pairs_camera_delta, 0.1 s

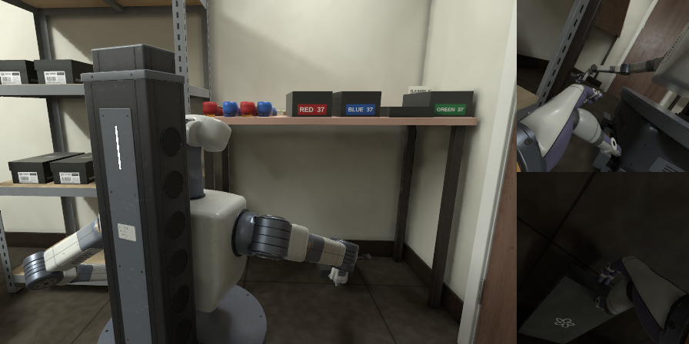R 384 492 1426, -2 23 97, -5 97 -24, 29, tips 13 26 124, 24 67 125, 6 72 126, -10 43 56, -22 41 51. L -385 431 1122, 63 39 -68, -77 44 -46, 96, tips 15 12 123, 21 -106 124, 4 -106 125, -13 -107 122, -28 -104 102. Base. Camera 854, 0 -98 -21

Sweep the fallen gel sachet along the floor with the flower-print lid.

R: position x=-1 y=+3 z=-10 rotation rx=-0.2 ry=+0.0 rz=+0.1 grip=-15 thumb thumb_x=+3 thumb_y=+39 thumb_z=-18 index index_x=-3 index_y=-18 index_z=-6 middle middle_x=-1 middle_y=-28 middle_z=-16 ring ring_x=+0 ring_y=+0 ring_z=+0 little little_x=+1 little_y=+0 little_z=+0 | base forward=+0 left=+0 turn_left=+0.0
